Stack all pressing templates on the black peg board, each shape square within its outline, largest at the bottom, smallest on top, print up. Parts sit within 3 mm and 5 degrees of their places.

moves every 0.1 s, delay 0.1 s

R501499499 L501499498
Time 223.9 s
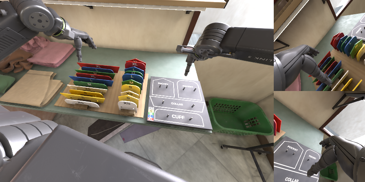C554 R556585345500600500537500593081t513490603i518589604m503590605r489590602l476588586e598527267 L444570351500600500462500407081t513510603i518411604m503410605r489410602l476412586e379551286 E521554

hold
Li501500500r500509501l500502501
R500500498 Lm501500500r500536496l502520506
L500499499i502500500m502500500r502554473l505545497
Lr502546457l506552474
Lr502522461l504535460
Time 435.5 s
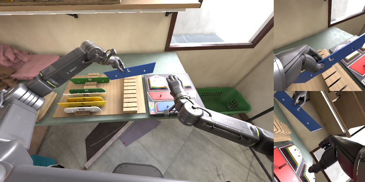C551 R540605342514565575470431566072t513497605i518581605m503581605r489582602l477583588e609591259 L484601366551584481488485402000t513467604i520456605m504456605r492465547l481465543e404576300 E504551

R484483498521497493500e491510503 L568496493497505490500
R484483498520497493500 L567497493497504491500
R484484499520497493500 L566497492497504491500
R485484502520497493500 L559498493497504492500
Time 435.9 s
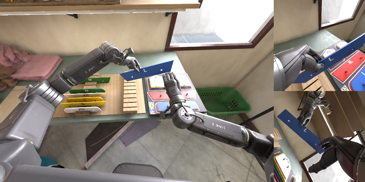C551 R535600342516545588462421547072t513497605i518581605m503581605r489582602l477583588e606595260 L506600364558578474481482403000t513467604i520456605m504456605r492465547l481465543e418579306 E504551

R487486506518497493500 L551498493497503493500
R491490512515498494500 L539499495498502494500
R494494515511498496500 L528499496499501496500
R497497512507499498500 L516499497500501497500
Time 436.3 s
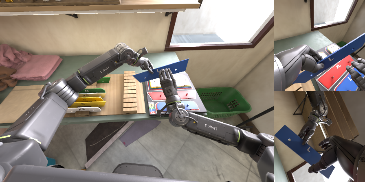C551 R531596346516527595455416532072t513497605i518581605m503581605r489582602l477583588e602597262 L521600362562573470476481405000t513467604i520456605m504456605r492465547l481465543e428580309 E504551

hold
R499499501
hold
hold
Lt501482493r500499499
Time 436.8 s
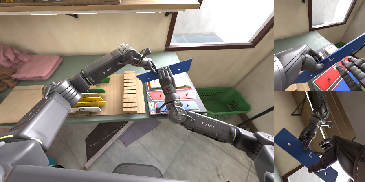C551 R531595348516524596454416529072t513497605i518581605m503581605r489582602l477583588e602597263 L523599362563572470476481405000t513467604i520456605m504456605r492465547l481465543e429580309 E504551

hold
R499500500
R497503505499500502500
R495506510498501505500
R496508518
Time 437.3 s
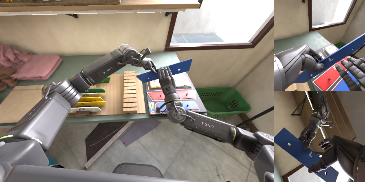C551 R531596349516525596455416529072t513497605i518581605m503581605r489582602l477583588e600598263 L523599362563572470476481405000t512467604i520456605m504456605r492464547l481465542e429580309 E504551

R498509523499501504500e488503513
R501508524
R502506520
R502503513
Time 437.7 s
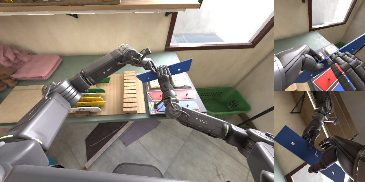C551 R531599356516526595459414531072t513497605i518581605m503581605r489582602l477583588e597599267 L523599362563572470476481405000t512467604i520456605m504456605r492464547l481465542e429580309 E504551

R502500506
R502499501
hold
hold
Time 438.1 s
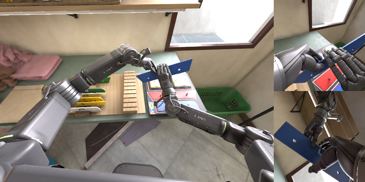C551 R531600359516527595459414531072t513497605i518581605m503581605r489582602l477583588e597599267 L523599362563572470476481405000t512467604i520456605m504456605r492464547l481465542e429580309 E504551

hold
Rt500505500i500495500m500494500r500495500l500498501
Rt500511500i500489500m500489500r500490500l500493503
Rt500504500i500499500m500499500r500494500l500494503
